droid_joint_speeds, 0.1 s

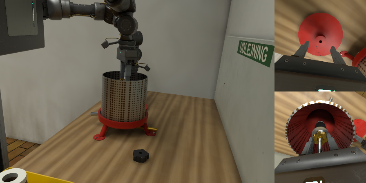R joints 103 -2 -109 80 -73 16 149, 538 -5 227, 0 0 -100, -40 91 0, 44. L joints 95 27 -126 88 -56 5 -26, 554 269 90, 0 0 -100, 4 -100 0, 72. Torso joints 746. Base. Camera 600 -858 426, -1 96 -28, 100 3 7

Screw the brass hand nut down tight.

[0.00, 0.00, 0.00, 0.00, 0.00, 0.00, 0.00, 0.45, 0.00, 0.00, 0.00, 0.00, 0.00, 0.00, 0.00, 0.34, 0.000, 0.000, 0.000, 0.00]
